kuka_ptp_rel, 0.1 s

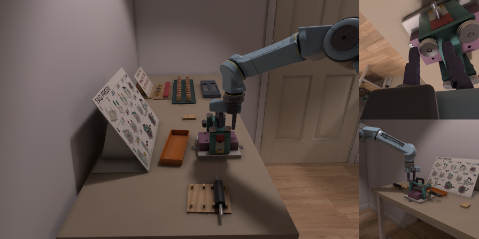R joints 13 58 26 62 -45 76 -140, 720 -12 127, -1 1 -100, 76 65 0, 30. Torso joints 581. Base. Camera 127 605 529, 76 -51 -41, -57 -82 -3

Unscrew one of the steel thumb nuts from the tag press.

PTP_REL {A1 -0.68, A2 -0.72, A3 -1.71, A4 1.01, A5 2.13, A6 -1.33, A7 10.02}
GRIP(39.3)
